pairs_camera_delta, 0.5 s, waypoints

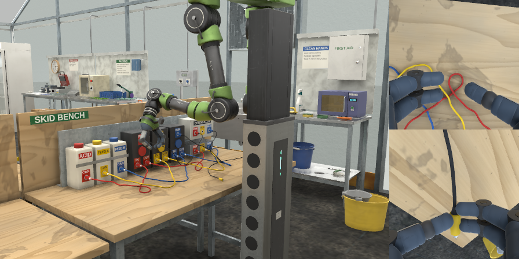R 445 125 2172, 3 93 37, -23 -36 90, 3, tips 0 -9 126, 12 11 130, -12 12 130. L -179 86 1630, 19 98 -1, -66 12 -74, 24, tips 0 21 130, 12 -20 130, -12 -20 130. Base. Camera 546, 0 -99 -16

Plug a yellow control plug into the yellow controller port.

R: position x=+82 y=-20 z=+49 rotation rx=-1.2 ry=-14.0 rz=-0.4 grip=-3 thumb thumb_x=+0 thumb_y=+12 thumb_z=-7 index index_x=+0 index_y=-12 index_z=-7 middle middle_x=+0 middle_y=-13 middle_z=-7 | L: position x=+0 y=+0 z=+1 grip=-1 thumb thumb_x=+0 thumb_y=+0 thumb_z=+0 index index_x=+0 index_y=+0 index_z=+0 middle middle_x=+0 middle_y=+0 middle_z=+1 | base forward=+0 left=+0 turn_left=+0.0
